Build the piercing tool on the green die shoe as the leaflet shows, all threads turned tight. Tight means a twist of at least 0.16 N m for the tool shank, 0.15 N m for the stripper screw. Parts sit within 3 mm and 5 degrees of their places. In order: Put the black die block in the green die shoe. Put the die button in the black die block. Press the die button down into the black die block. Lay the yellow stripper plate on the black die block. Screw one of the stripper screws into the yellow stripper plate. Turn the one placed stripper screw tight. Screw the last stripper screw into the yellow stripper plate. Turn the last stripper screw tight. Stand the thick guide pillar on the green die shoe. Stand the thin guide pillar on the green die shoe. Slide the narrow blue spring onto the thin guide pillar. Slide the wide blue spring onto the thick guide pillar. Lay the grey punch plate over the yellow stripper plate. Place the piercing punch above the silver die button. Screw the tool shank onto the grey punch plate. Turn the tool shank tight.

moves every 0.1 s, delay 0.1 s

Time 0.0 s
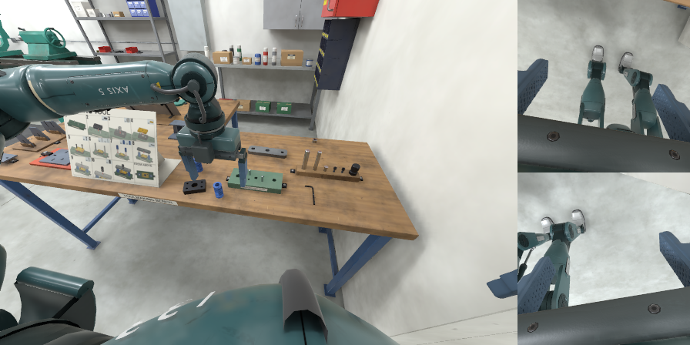C542 R606581267500600500598500482110e626522194 L476573325501600500598500483110e403522308 E510542

hold
R500503500 L500503500
R500510500e500509500 L500510500e500509500
R500518500e500518500 L500518500e500518500
R500523500e500522500 L500523500e500523500
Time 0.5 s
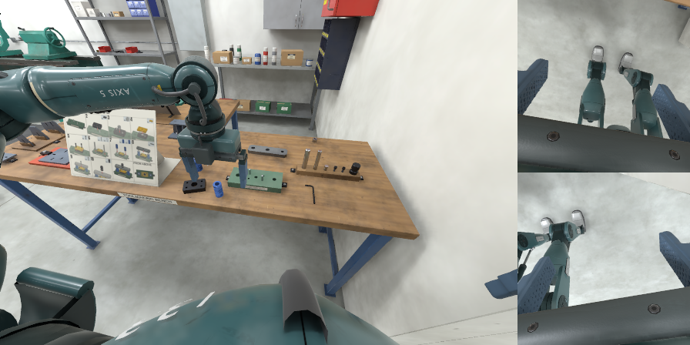C542 R606582267500600500598500482110e626521195 L476574325501600500598500483110e403521309 E510542

R500523500e500521500 L500523500e500523500
R500520500e500521500 L500520500e500521500
R500513500e500518500 L500513500e500516499
hold
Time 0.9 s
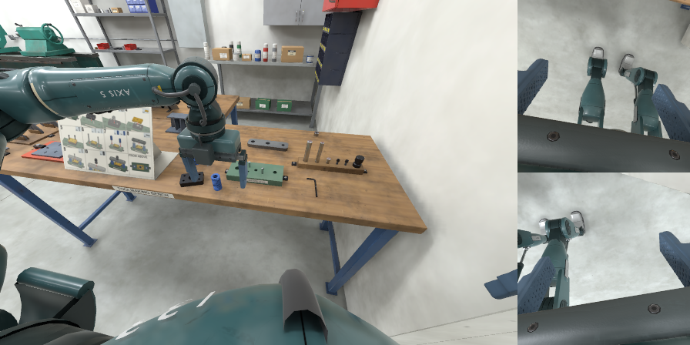C542 R606582267500600500598500482110e626521195 L476574325501600500598500483110e403522308 E510542

hold
hold
hold
hold
B501501500
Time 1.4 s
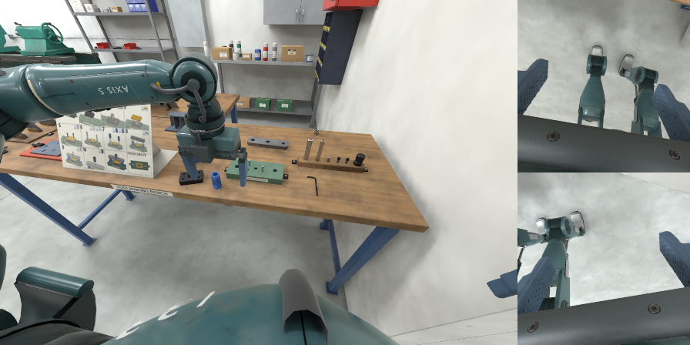C542 R606581267500600500598500482110e626522194 L476573325501600500598499483110e403522308 E510542

B507505500
B516511501
B526518501
B535524501
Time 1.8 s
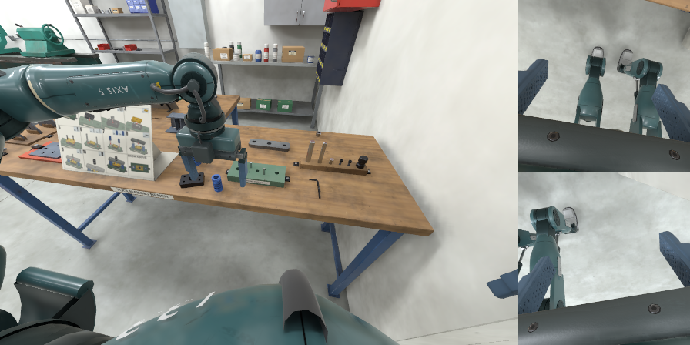C542 R606581267500600500598500482110e626522193 L476573325500600501598500483110e403522307 E510542

B541529501
B545532501
B548533501
B549534502
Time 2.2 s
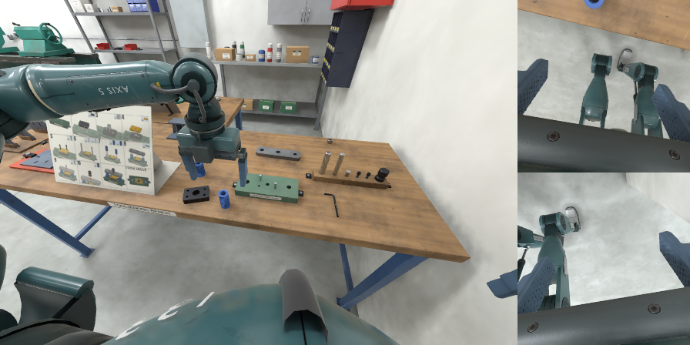C542 R606581267500600500598500482110e627522192 L476573325501600500598500483110e404522306 E510542

B548534502
B545531501
B540527501
B533523501
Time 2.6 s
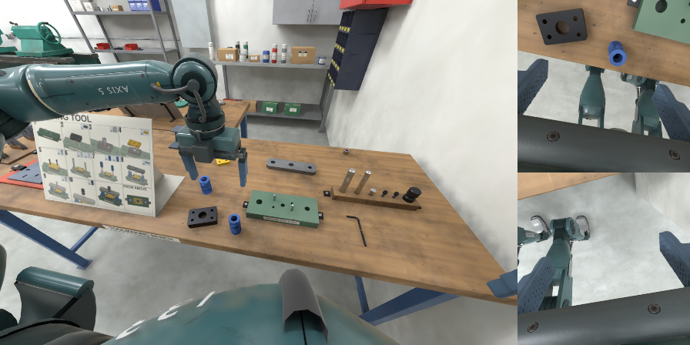C542 R606581267500600500598500482110e627522192 L476573325501600500598499483110e404522306 E510542

B525518501
B516512501
B507505500
hold
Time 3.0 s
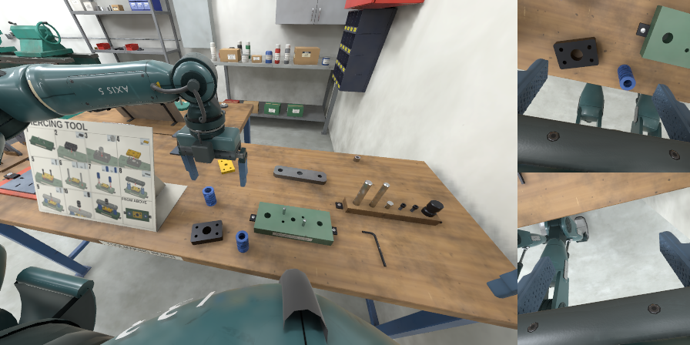C542 R606581267500600500598500482110e626522194 L476573325501600500598499483110e403522307 E510542

hold
hold
hold
hold
